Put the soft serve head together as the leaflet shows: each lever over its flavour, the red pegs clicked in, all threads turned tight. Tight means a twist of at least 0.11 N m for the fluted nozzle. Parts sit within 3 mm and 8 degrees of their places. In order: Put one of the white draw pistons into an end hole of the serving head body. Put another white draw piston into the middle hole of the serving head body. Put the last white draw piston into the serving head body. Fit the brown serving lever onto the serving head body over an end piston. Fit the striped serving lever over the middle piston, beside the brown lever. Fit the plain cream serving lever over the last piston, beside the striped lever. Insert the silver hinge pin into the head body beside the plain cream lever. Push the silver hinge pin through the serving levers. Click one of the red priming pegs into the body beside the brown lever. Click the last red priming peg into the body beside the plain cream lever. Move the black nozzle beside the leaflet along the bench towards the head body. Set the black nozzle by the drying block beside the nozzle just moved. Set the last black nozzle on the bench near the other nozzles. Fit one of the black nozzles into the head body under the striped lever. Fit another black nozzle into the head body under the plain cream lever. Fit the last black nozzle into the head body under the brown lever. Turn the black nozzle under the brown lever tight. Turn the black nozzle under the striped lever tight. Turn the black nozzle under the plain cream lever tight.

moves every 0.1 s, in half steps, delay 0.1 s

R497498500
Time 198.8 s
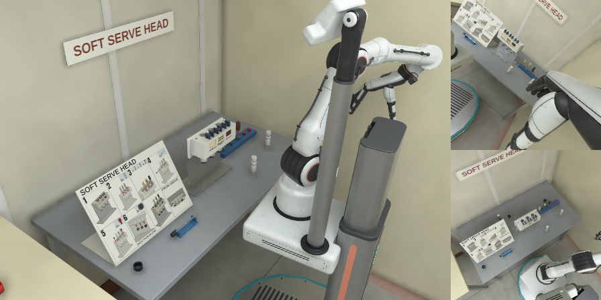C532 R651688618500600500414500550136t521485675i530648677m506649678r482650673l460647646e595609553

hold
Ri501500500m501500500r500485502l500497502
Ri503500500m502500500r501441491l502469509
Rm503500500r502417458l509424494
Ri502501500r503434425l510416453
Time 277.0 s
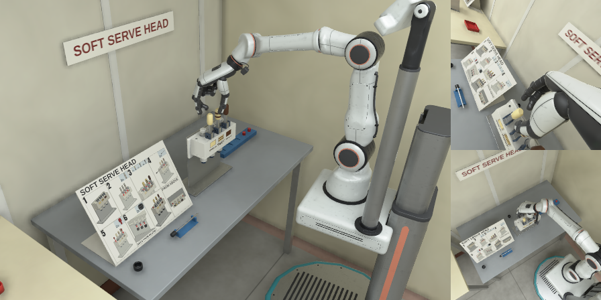C532 R491683616496600500400496506053t521523679i532615682m505579664r486557594l469555585e611604562

Rt501477496i493518495m502495465
Rt500490498m500499485
Rm500499494
hold
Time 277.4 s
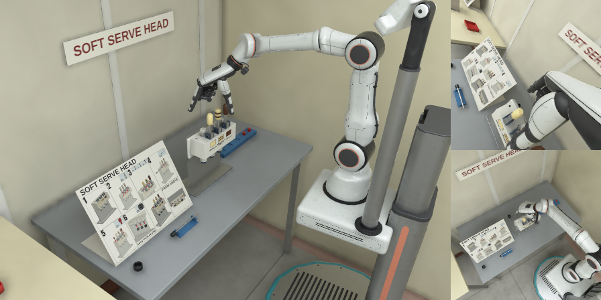C532 R491683616496600500400496506097t522485676i522645677m509563608r486557594l469555585e611604562

hold
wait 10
R493514475500504500500t500508501i500497500
R481532452500508500500t500514501i500492500
R473546431500512500500t500515501i500492500
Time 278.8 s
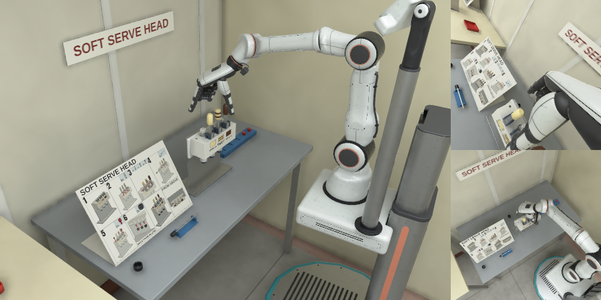C532 R490684614496600500400496507094t521487676i522642678m509562606r486557594l469555585e611604562

R468552421500514500500t500513500i500493499
R468554416500514500500t500513500i500491499
R468556416500514500500t500513500i500490500
R468556416500514500500t500512500i500489500
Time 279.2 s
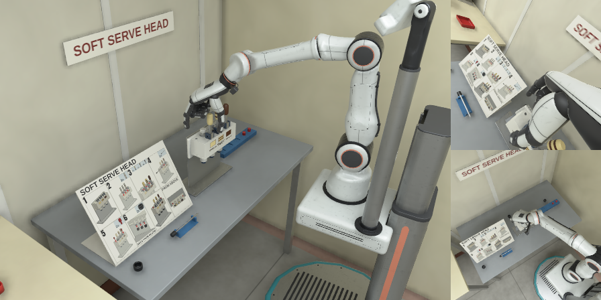C532 R484695598497600500401497517068t522506677i522629678m509562606r486557594l469555585e611604560

R466558414500514500500t500510500i500488500
R468558416500514500500t500510500i500489500
R469560417499514501500t500509500i500488500
R470564420499514501500t500509500i500488500
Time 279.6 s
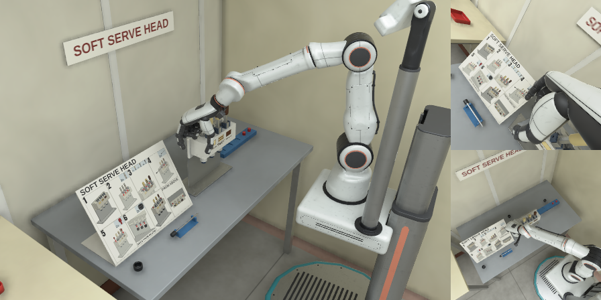C532 R476708580499600501404499528046t522521677i522614678m509562606r486557594l469555585e605604560

R471566424499516501500t500509500i500488500
R471570427499516501500t500508500i500495500
R473572431499514501500t500503500i499496500
R475576435499514499500t500499500
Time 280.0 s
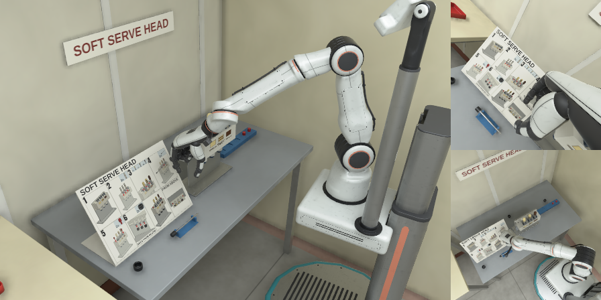C532 R470722563499600501408499539028t522532677i522601678m509562606r486557594l469555585e593607557

R476578439499516499500t500504499i500492499m500500498r500501498l501500499
R477582442499516501500t500502500i500498500m500499500r500501500l501500500
R480584445500514503500t500504499i500496499m500499500r499500500
R481586449499514501500t500499500i500502500m500500501
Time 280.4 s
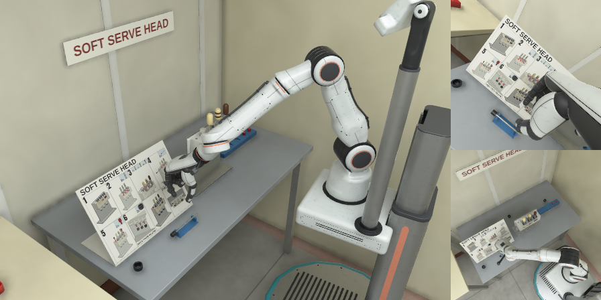C532 R464740549500600500413500549022t522535676i522596678m509562604r486557593l470555584e577614551

R483584453499514501500t500499500
R488568465500512500500
R493548475500508500500i499501500
R496522489
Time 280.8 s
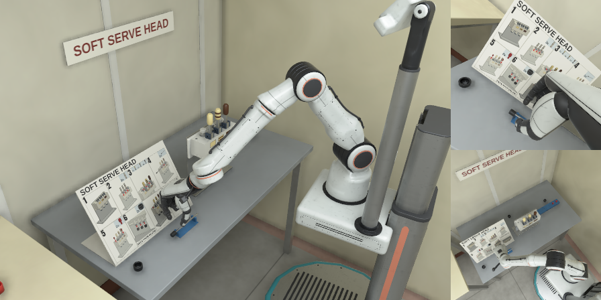C532 R460758539501600500418501557023t522535676i522598678m509561605r485557594l470555585e563623544

R500506497
hold
hold
R496514507
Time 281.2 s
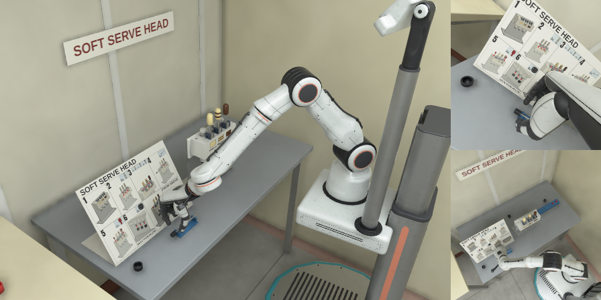C532 R459761537501600500419500558024t522535676i522598678m509562605r485557594l470555585e561626542

R491530513500502500500
R490542515
R492538509
R499534504
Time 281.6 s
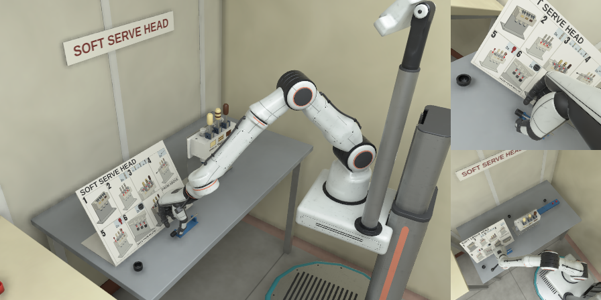C532 R457767539501600500419501559024t522535676i522598678m509562605r485557594l470555585e557629542

R501526501500500503500
R501514501
hold
R503498500
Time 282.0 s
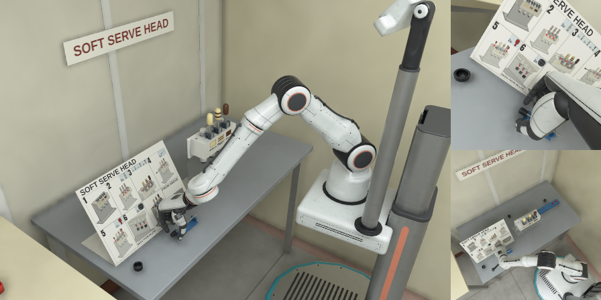C532 R457773540501600500419500559024t522535676i522598678m509562605r485557594l470555585e554633542

hold
Rt500502500i500498500
Rt500504500i500496500
Ri500495500
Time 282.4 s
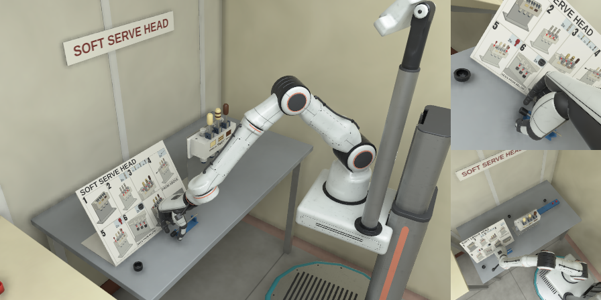C532 R457773540500600500419500559022t522536676i522597678m509561605r485557594l470555585e554633542

Rt500503500i500495500
Rt500503500i500495500
Ri500495500
Rt499503500i500495500
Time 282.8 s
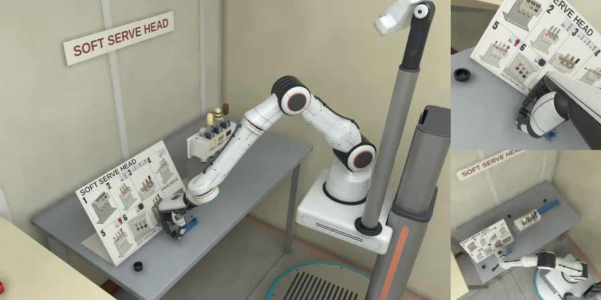C532 R457773540500600500419500559015t522540676i522591678m509561605r485557594l470555585e554633542

Rt499503500i500495500
Rt499503500i500495500
Rt500503500i500495500
Rt500503500i500494500
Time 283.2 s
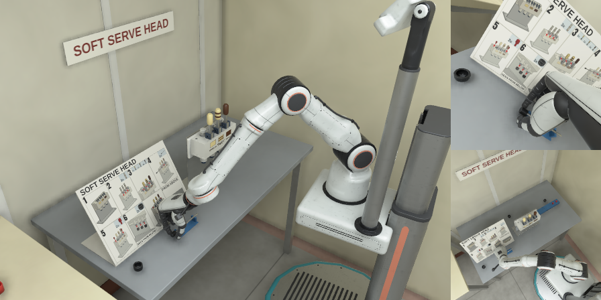C532 R457773540500600500419500559008t521544676i522585678m509561605r485557594l470555585e554633542

Rt500504500i500494500
Rt500500501i500498500
Rt501505499i501493498m500500499r500500499l500500499
Rt501512496i502487495m500500496r500500496l501500496
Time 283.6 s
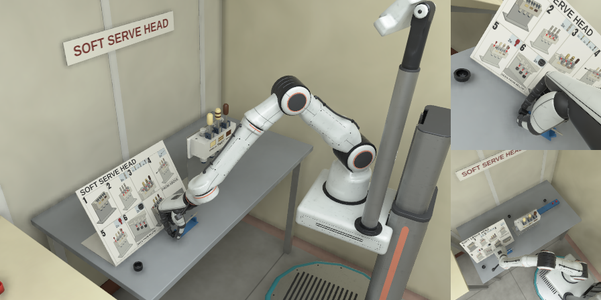C532 R457773540500600500419500559005t521545677i522581679m509561605r486557594l470555585e554633542

Rt502517494i503482493m500500495
Rm500500495r500500496l501501496
Rt502518495i503482494m500500495r500500496l501501496
Rm500500496r500501496
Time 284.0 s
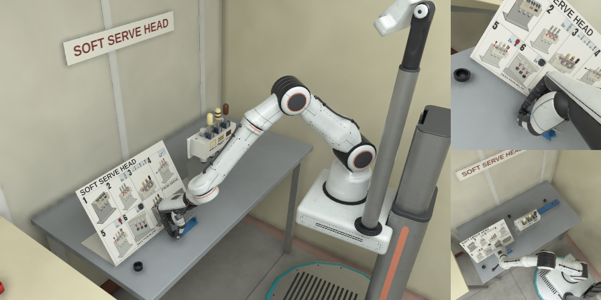C532 R457773540500600500419500559003t521546676i523580678m509562600r486557589l470556580e554633542

Rm500500496r500501496l500501497
Rm500500496r500501496l500501497
R501492501t502517495m500500496r500501496l500501497
R501468501m500500496r500501497l500501497
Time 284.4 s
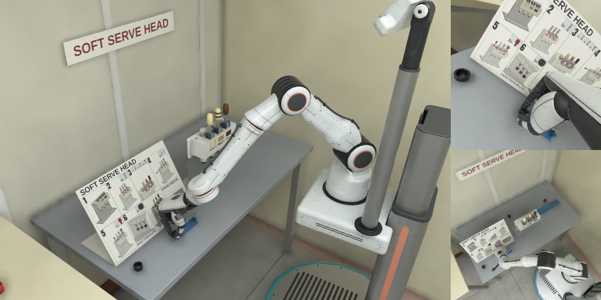C532 R457773540500600500419500559003t521547676i523580679m509562594r486557583l469557575e554633542

R501440501m500501496r500502498
R503416500r499502498l500501498
R503402500
R501394501m500501499r499502499l500501499
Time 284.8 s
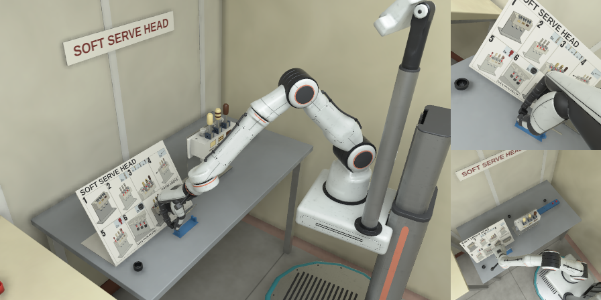C532 R457760540500600500419499559004t521546676i523579678m509563590r486560580l469559573e559627543

R503394503
R504396511
R504396522
R508404539
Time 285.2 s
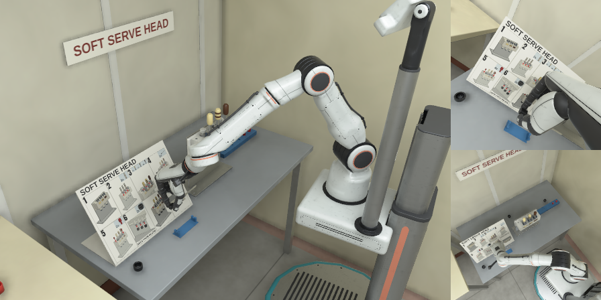C532 R457737541499600500419499559004t521546676i523579678m509564589r485561580l468560572e570618546

R509410553
R510420567
R512430577
R514440584
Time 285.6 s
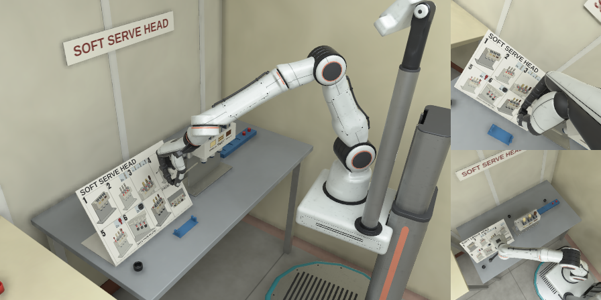C532 R458719553500600500419500559004t521546676i523579678m509564589r485561580l468560572e580612551

R514442590
R515450588
R518460585
R518488564
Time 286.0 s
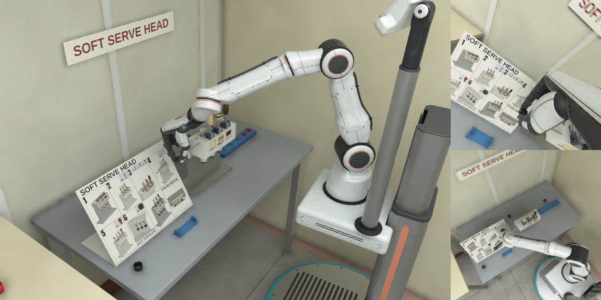C532 R461708572500600500419500559004t521546676i523579678m509564589r485561580l468560572e587609557

R518512540
R511516518
hold
R503498500
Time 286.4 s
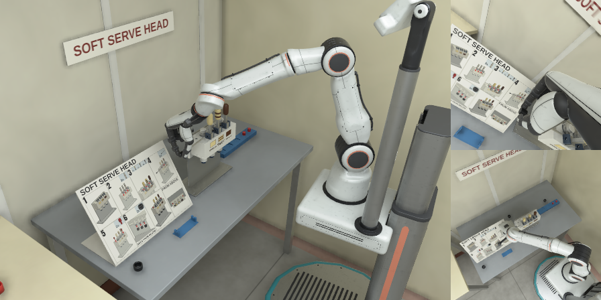C532 R463710579500600500419501559004t521546676i523579678m509564589r485561580l468560572e589608559

hold
hold
hold
R505498510500502503500
R508500518499506504500
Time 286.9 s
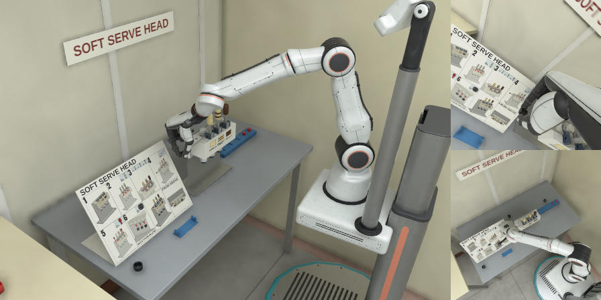C532 R463710579500600500419500559004t521546676i523579678m509564589r485561580l468560572e589608559

R511500521
R513500519499504501500
R512498516
R512498513
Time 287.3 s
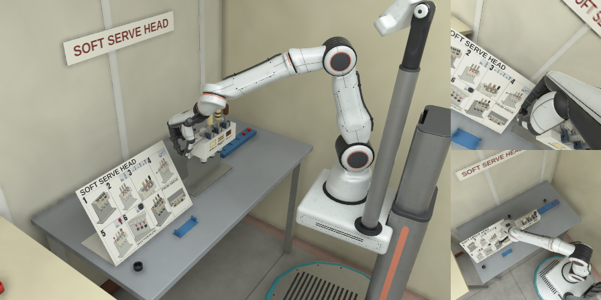C532 R465710583498600499421499562004t521546676i523579678m509564589r485561580l468560572e591608560

R512498513
R512498513
R517498517
R518496522
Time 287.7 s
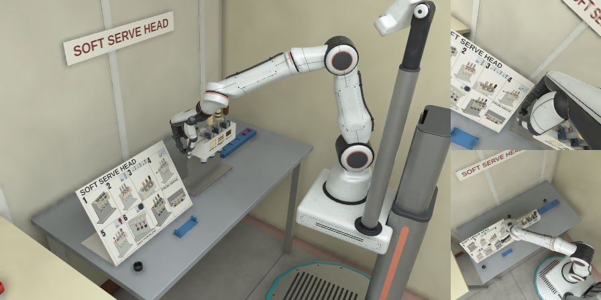C532 R467710586498600499422499562004t521546676i523579678m509564589r485561580l468560572e592607560

R520496526
R521498524
R521498524
R518498524
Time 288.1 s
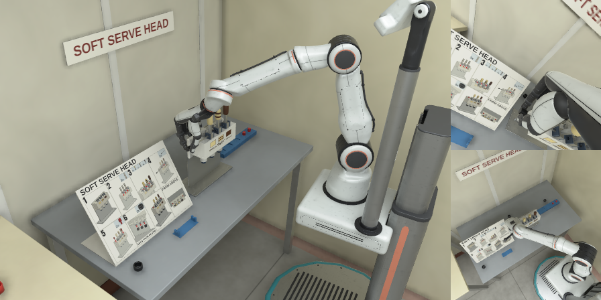C532 R470710591498600499422499562004t521546676i523579678m509564589r485561580l468560572e595607561

R518498524
R518498522
R512498513
R506498505
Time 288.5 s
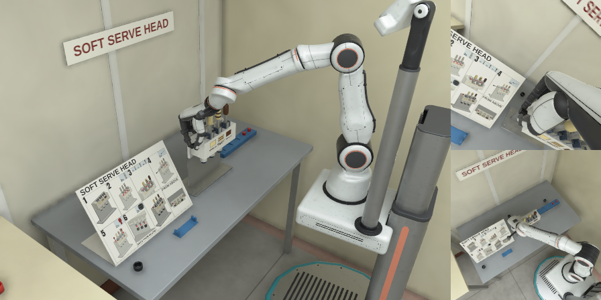C532 R474710596498600499422499562004t522546676i523579678m509564589r485561580l468560572e598606562

hold
hold
Rt501509498i501491497
Rt501500500i500499500
Rt500499500i500501500
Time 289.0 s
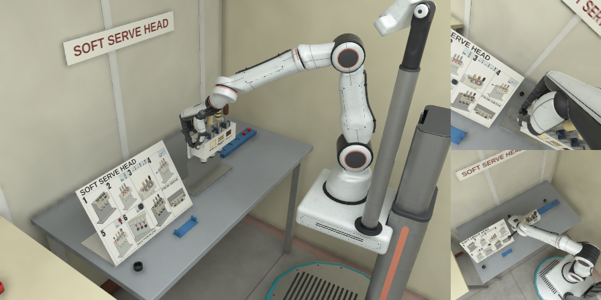C532 R474710596498600499422499562005t521546676i523580679m509564589r485561580l468560572e598606562

Rt500499500i500502500
Rt500499500i500502500
Rt500498500i499503500
Rt500492500i498512499m500497504r500497504l501498504
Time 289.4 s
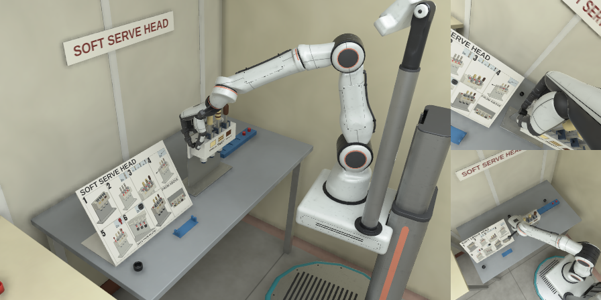C532 R474710596498600499422499562008t521544677i523582679m509564589r485561580l468560572e598606562

Rt500487500i499516499m500499505r501496505
Rt500491500m500499510r500498508l501497508
Rt500497500m500501507r500499505l500499505
Rt500502500m500500504r500500503l500499503
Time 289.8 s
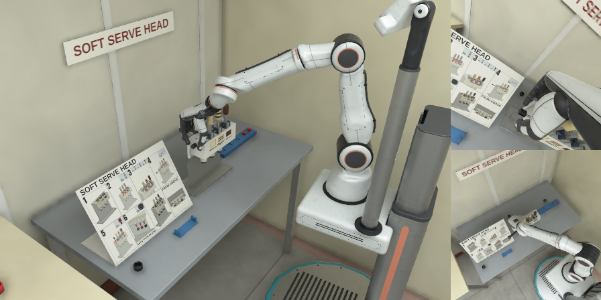C532 R474710596498600499422499562026t521532677i522597678m509562596r486557586l469557577e598606562

Rm500500503r500500503l501500502
R494498489m499500503r500500503l501500502
R481498470501500499500m499500503r500500503l501500502
R479498463508500494500m500500503r500500503l500500502
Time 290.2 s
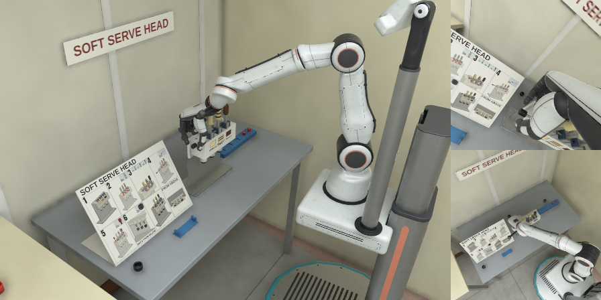C532 R474710596498600499422499562025t521534677i522599678m509562601r486557591l469556582e597606562

R491500471518498486500m500500503l501500502
R503500479524498482500
R506498481527498479500
R506498478528498477500m500500501
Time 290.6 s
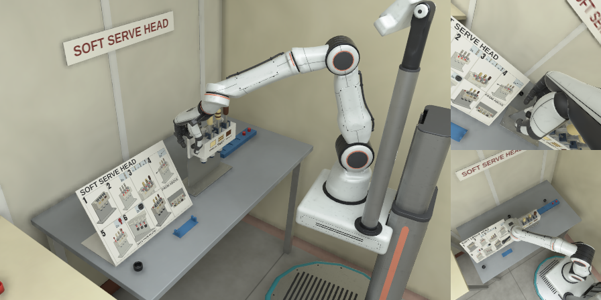C532 R472710590507599511421499562025t521534677i522599678m509562605r486557593l470556584e592607560

R507502480530498476500
R507502483530498476500
R507502483528498474500
R506502481527498476500
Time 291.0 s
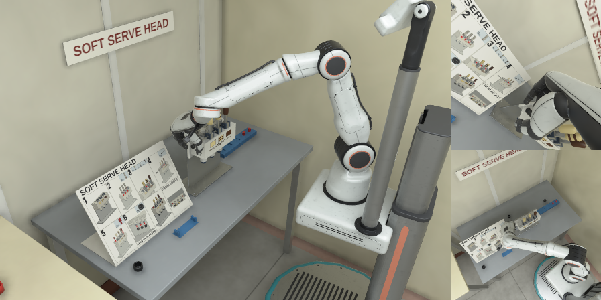C532 R473710587523592532420499561025t521534677i522599678m509562605r486557594l470556584e584610556

R507504483527498479500
R508502488523498480500
R513502498516498485500
R515500510
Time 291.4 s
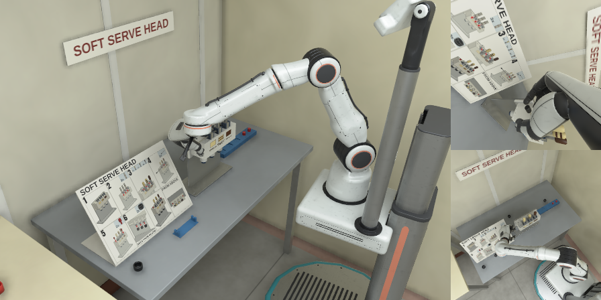C532 R475710584536580549420500559025t521534677i522599678m509562605r486557594l470556584e575615551

R518500519503500497500
R520498523
R521500524
R523498526
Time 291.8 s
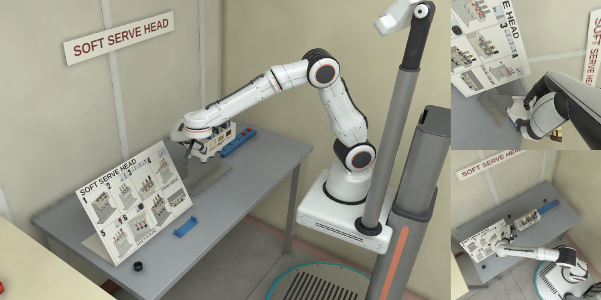C532 R478710587538577552419500559025t521534677i522599678m509562605r486557594l470556584e576614552

R520496526i499499500
R521498524
R521498524i500499500
R521498524
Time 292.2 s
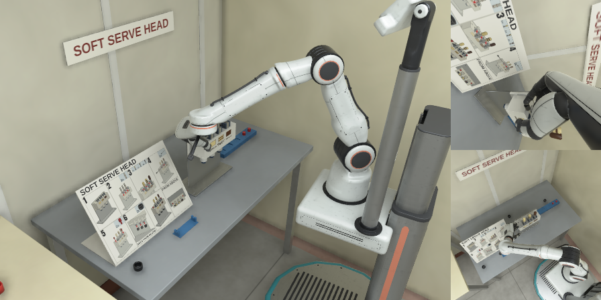C532 R482710593538577552419500559025t521534677i521599678m509562605r486557594l470556584e579612554

R518498524
R520498523
R518498522
R517500517
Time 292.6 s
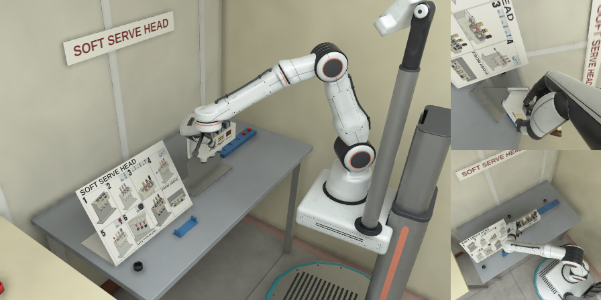C532 R486710598538577552419500559025t521534677i522599678m509562605r486557594l470556584e583611555

R514498515
R511498512
hold
hold
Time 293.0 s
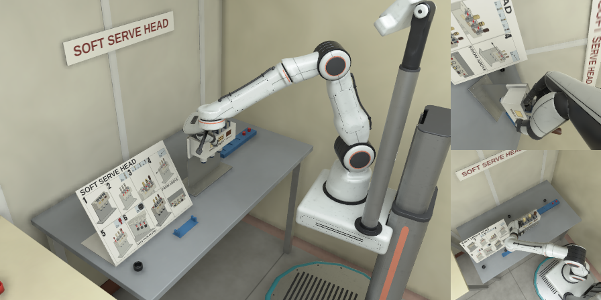C532 R488710601538577552419500559024t521534677i522598678m509562605r486557594l470556584e585610556

R506486490499500501500i499500500
R519476479
R556476488495496503500
R593488507490496505500
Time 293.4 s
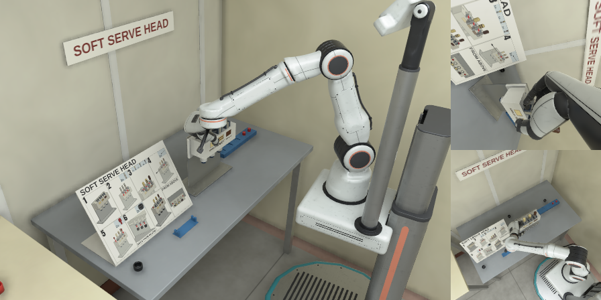C532 R490707599537577551419500559025t521534677i521598678m509562605r486557594l470556584e588609556

R614494518489496506500
R613496520490496505500
R608496529489496504500
R604496539489496504500
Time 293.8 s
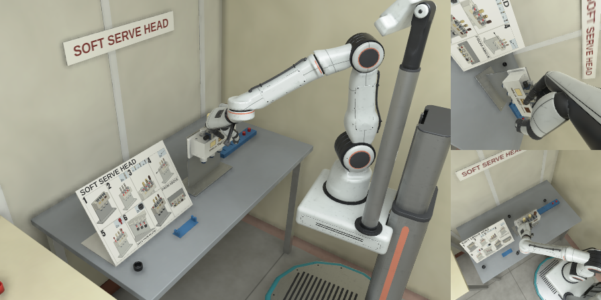C532 R511706601532582548417500555025t521534677i521598678m509562605r486557594l470556584e612604557

R601496552489496504500
R592496562489498504500
R580496573490498505500
R569498579492496503500
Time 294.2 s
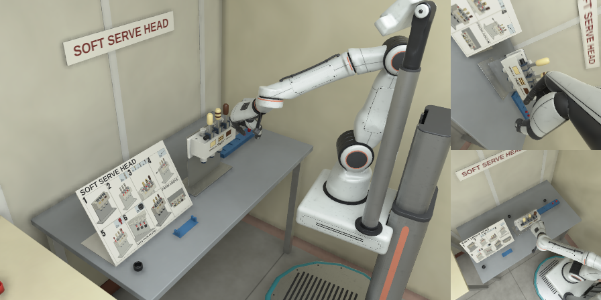C532 R532706612528587541415502552025t521534677i521598678m509562605r486557594l470556584e637606554

R559498581492496503500
R551498585493498505500
R545496588493498505500
R541496587495498503500
